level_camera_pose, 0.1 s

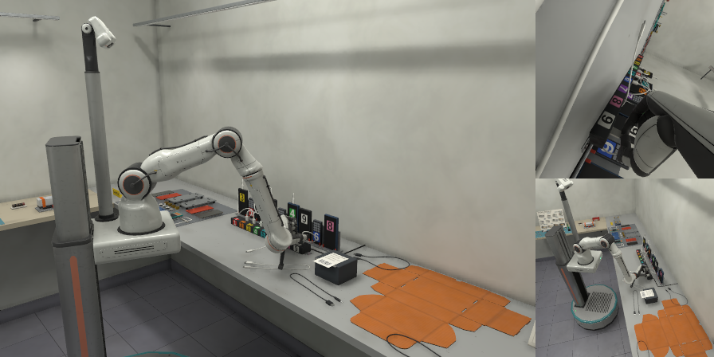R 150 690 1773, 77 25 59, -60 -1 80, 0, tips 22 57 155, 26 75 157, 9 64 89, -14 61 79, -31 60 72. Base. Camera 1538, 0 24 97, 100 1 0
R537672693577525559440499580000t500500500i500500500m500500500r500500500l500500500 B500500500

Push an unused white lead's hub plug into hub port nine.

R537673693577525559440499580000t503509495i502490494m500499500l501500500
